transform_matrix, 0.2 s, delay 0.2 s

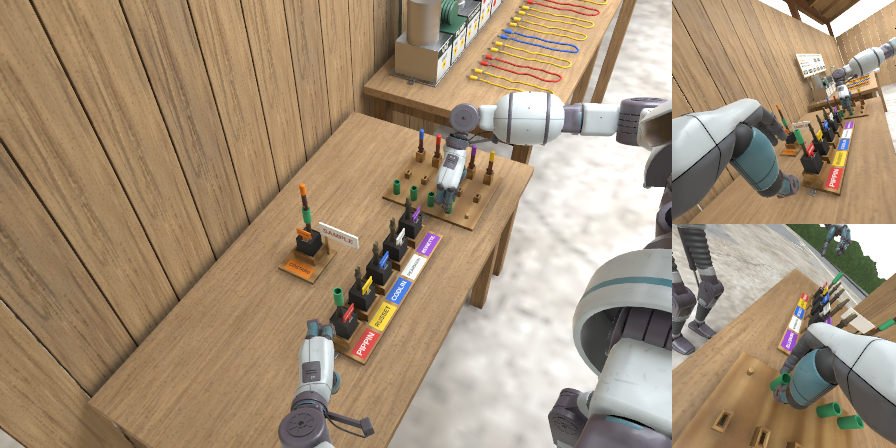R 599 -355 41, 0 0 -100, -6 100 0, 8, tips 22 37 153, 23 77 155, 9 55 93. L 540 319 215, 22 -52 -83, -59 60 -54, 68, tips 21 -14 153, 30 -102 155, 6 -102 155. Base. Camera 150 735 1242, 42 -52 -74, -82 -57 -7
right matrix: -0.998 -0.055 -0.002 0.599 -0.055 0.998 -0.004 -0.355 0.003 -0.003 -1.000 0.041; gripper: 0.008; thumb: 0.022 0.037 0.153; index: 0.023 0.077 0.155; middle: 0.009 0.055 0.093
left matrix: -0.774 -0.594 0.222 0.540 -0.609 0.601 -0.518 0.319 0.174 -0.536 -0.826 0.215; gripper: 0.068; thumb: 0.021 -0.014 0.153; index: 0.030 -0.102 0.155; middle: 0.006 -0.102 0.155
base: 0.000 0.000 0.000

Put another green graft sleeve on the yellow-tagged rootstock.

right matrix: -0.998 -0.055 -0.002 0.599 -0.055 0.998 -0.004 -0.355 0.002 -0.004 -1.000 0.046; gripper: 0.000; thumb: 0.022 0.046 0.151; index: 0.026 0.067 0.152; middle: 0.009 0.054 0.089
left matrix: -0.774 -0.594 0.222 0.540 -0.609 0.601 -0.518 0.319 0.174 -0.536 -0.826 0.214; middle: 0.006 -0.103 0.154
